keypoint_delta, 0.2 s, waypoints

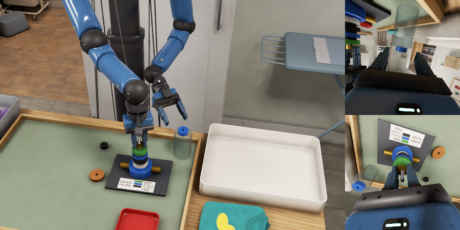R -102 971 1021, 0 100 0, -96 0 -27, 25. L 26 992 1182, 41 34 -84, 90 0 44, 68. Base. Camera 1134, 1 64 77, 100 -1 0

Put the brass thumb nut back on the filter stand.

R500503500477501489523501510 L500500500 B500500500
